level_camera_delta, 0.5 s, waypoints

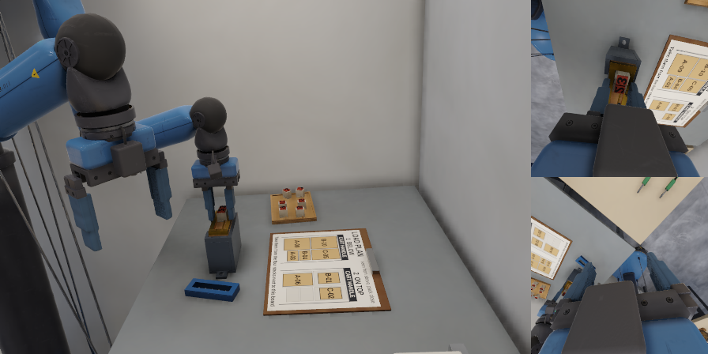R -203 263 548, 0 100 0, -70 0 -71, 94. L -137 445 940, 0 100 0, 100 0 -6, 34. Base. Camera 557, -3 36 93, 100 9 0

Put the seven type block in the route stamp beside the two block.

R500500500 L507478510500500500492 B500500500
